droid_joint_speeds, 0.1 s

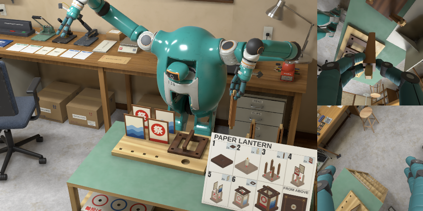R joints 42 120 1 97 -83 88 -25, 405 -522 525, 59 -29 -75, -68 -68 -28, 126, tips 0 -75 146, 12 74 147, -12 74 147. L joints 76 98 -41 104 -61 95 63, 395 362 353, 11 -25 -96, 86 50 -3, 15, tips 0 16 145, 12 -17 146, -12 -16 146. Torso joints 481. Base. Camera 1924 715 1221, -78 -37 -51, -41 91 -3

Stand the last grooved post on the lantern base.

[-0.01, 0.00, 0.01, -0.01, 0.00, -0.01, 0.00, 0.00, 0.000, 0.000, 0.000, 0.000, 0.000, 0.000, 0.000, 0.000, 0.000, -0.31, 0.13, -0.07, -0.64, 0.03, 0.12, -1.27, 1.00, 0.000, 0.000, 0.000, 0.000, 0.000, 0.000, 0.000, 0.000, 0.000, 0.000, 0.000, 0.000, 0.00]
